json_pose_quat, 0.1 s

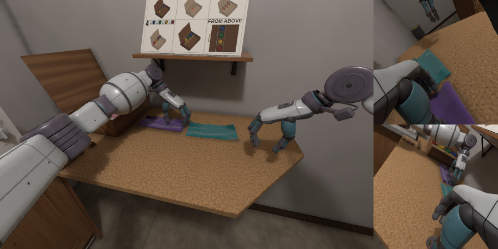R 681 -183 1007, 0 0 -100, 46 89 0, 40, tips 21 28 153, 30 88 155, 6 88 154. L 904 187 934, 3 -2 -100, 13 99 -1, 69, tips 21 -13 153, 30 -102 155, 6 -103 154. Base. Head 10 32. Camera 248 15 1327, 84 14 -52, 17 -99 0
{"right": {"position": [0.681, -0.183, 1.007], "rotation": [0.002, 0.237, 0.971, 0.000], "gripper": 0.040, "thumb": [0.021, 0.028, 0.153], "index": [0.030, 0.088, 0.155], "middle": [0.006, 0.088, 0.154]}, "left": {"position": [0.904, 0.187, 0.934], "rotation": [0.018, 0.063, 0.998, -0.006], "gripper": 0.069, "thumb": [0.021, -0.013, 0.153], "index": [0.030, -0.102, 0.155], "middle": [0.006, -0.103, 0.154]}, "base": [0.000, 0.000, 0.000], "head": [0.170, 0.551]}

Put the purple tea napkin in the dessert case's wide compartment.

{"right": {"index": [0.030, 0.088, 0.154]}, "left": {"position": [0.904, 0.187, 0.932], "rotation": [0.017, 0.063, 0.998, -0.002], "thumb": [0.021, -0.014, 0.153], "middle": [0.006, -0.102, 0.154]}, "head": [0.168, 0.550]}
